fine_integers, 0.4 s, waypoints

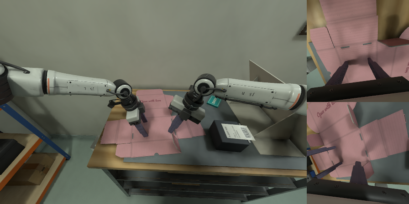R 454 -84 74, -3 32 -95, -40 -87 -29, 0. L 498 43 30, 2 -28 -96, 100 8 0, 79. Base. Head 0 42. Camera 155 -1 519, 74 0 -67, 0 -100 0
45407,-8400,7410,-27632,5649,1300,0,49806,4301,3002,19799,21429,-2927,7858,0,0,0,-6,7345

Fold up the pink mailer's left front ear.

49489,-6094,6223,-24678,14767,2543,4000,48133,11438,5600,25285,15847,-2057,1427,-10,20,7,-10,7341
